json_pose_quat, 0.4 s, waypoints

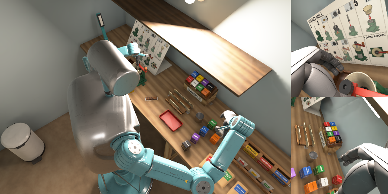R 538 -200 1135, 1 0 -100, 51 86 1, 96, tips 15 -11 123, 24 104 125, 6 105 126. L 324 523 1001, 0 0 -100, -37 -93 0, 59, tips 16 -9 125, 24 -83 126, 6 -83 125. Base. Camera 6 -540 2069, 20 56 -81, 94 -34 -1
{"right": {"position": [0.538, -0.200, 1.135], "rotation": [0.006, 0.266, 0.964, 0.001], "gripper": 0.096, "thumb": [0.015, -0.011, 0.123], "index": [0.024, 0.104, 0.125], "middle": [0.006, 0.105, 0.126]}, "left": {"position": [0.324, 0.523, 1.001], "rotation": [0.002, 0.982, -0.189, 0.001], "gripper": 0.059, "thumb": [0.016, -0.009, 0.125], "index": [0.024, -0.083, 0.126], "middle": [0.006, -0.083, 0.125]}, "base": [0.000, 0.000, 0.000]}

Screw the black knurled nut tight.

{"right": {"position": [0.539, -0.200, 1.135], "thumb": [0.016, -0.011, 0.124], "index": [0.024, 0.105, 0.125]}, "left": {"position": [0.320, 0.513, 1.001], "rotation": [0.003, 0.982, -0.189, 0.000], "gripper": 0.058, "thumb": [0.015, -0.010, 0.125], "index": [0.024, -0.084, 0.126]}, "base": [0.000, 0.000, -0.001]}
